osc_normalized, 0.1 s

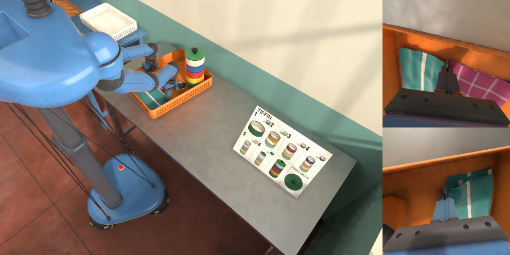R 516 -2 37, -27 4 -96, -95 15 28, 3. L 551 223 36, -28 4 -96, 95 -14 -28, 2. Base. Camera -214 -899 1298, 42 40 -81, 68 -73 -1

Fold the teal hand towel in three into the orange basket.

[0.000, 0.001, -0.004, 0.000, 0.000, 0.000, 0.91, 0.000, 0.000, 0.000, 0.000, 0.000, 0.000, 0.89, 0.000, 0.000, 0.000]
